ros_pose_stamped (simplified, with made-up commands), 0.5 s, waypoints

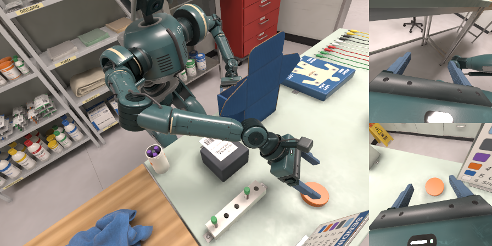R 738 -174 891, 73 22 -65, 28 -96 0, 90. L 266 203 707, 46 -79 -42, -87 -50 0, 94. Base. Camera 723 -526 1414, -56 45 -70, 75 63 -20
right_pose: {position: {x: 0.7375, y: -0.1743, z: 0.8910}, orientation: {x: -0.899, y: -0.130, z: -0.414, w: 0.062}}
right_gripper: {position: 0.0902}
left_pose: {position: {x: 0.2663, y: 0.2033, z: 0.7066}, orientation: {x: 0.729, y: -0.420, z: 0.467, w: 0.270}}
left_gripper: {position: 0.0941}
base: {forward: 0.0000, left: 0.0000, turn_left: 0.000}

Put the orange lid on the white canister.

right_pose: {position: {x: 0.7504, y: -0.1710, z: 0.8885}, orientation: {x: -0.897, y: -0.125, z: -0.421, w: 0.059}}
left_pose: {position: {x: 0.2662, y: 0.2030, z: 0.7070}, orientation: {x: 0.729, y: -0.420, z: 0.468, w: 0.270}}
base: {forward: -0.0001, left: 0.0000, turn_left: 0.000}
